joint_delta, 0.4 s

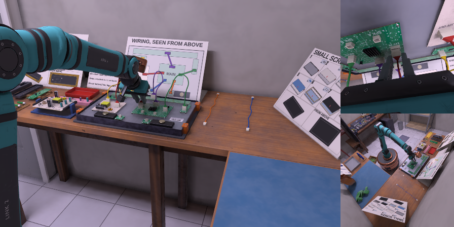R joints -7 9 104 2 33 -3, 843 98 867, 56 8 -83, -15 99 0, 22. Base. Camera -105 -508 1347, 81 40 -44, 44 -90 -1

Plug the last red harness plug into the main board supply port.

R500495513500495500496 B500500500
